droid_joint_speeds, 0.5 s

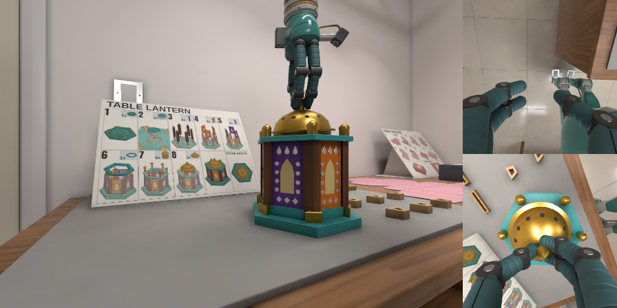R joints 138 87 -87 98 -64 104 67, 469 -309 222, 1 0 -100, -91 42 0, 1, tips 0 -9 145, 12 8 146, -12 9 147. L joints 155 106 -92 122 -54 110 -37, 327 324 235, 0 0 -100, 0 -100 0, 35, tips 0 27 145, 12 -25 146, -12 -25 146. Torso joints 404. Base. Head -25 0. Camera 180 -38 125, 91 -42 0, -42 -91 0

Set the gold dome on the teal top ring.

[-0.06, -0.01, 0.00, -0.09, 0.09, -0.01, -0.07, 1.00, 0.000, 0.000, 0.000, 0.000, 0.000, 0.000, 0.000, 0.000, 0.000, 0.00, 0.00, 0.00, 0.00, 0.00, 0.00, 0.00, 0.72, 0.000, 0.000, 0.000, 0.000, 0.000, 0.000, 0.000, 0.000, 0.000, 0.000, 0.000, 0.000, 0.000, 0.00, 0.00]
